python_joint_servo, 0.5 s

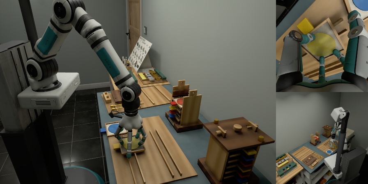R joints 23 35 110 -2 36 -39, 513 -199 48, -2 -1 -100, 96 29 -3, 69, tips 0 -42 146, 94 -30 143, 25 34 146, -25 34 146, -95 -31 143. Torso joints 752. Base. Camera 577 -912 647, -4 90 -44, 100 4 -1
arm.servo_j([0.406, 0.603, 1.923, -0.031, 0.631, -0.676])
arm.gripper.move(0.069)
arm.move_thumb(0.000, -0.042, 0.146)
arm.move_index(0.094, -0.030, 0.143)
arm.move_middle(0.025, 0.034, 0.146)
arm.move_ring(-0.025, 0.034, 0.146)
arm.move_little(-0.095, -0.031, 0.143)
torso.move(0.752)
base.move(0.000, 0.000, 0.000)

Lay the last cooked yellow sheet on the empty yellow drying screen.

arm.servo_j([0.406, 0.603, 1.922, -0.030, 0.633, -0.676])
arm.gripper.move(0.078)
arm.move_thumb(0.000, -0.047, 0.146)
arm.move_index(0.111, -0.036, 0.131)
arm.move_middle(0.028, 0.038, 0.146)
arm.move_ring(-0.028, 0.039, 0.146)
arm.move_little(-0.109, -0.036, 0.133)
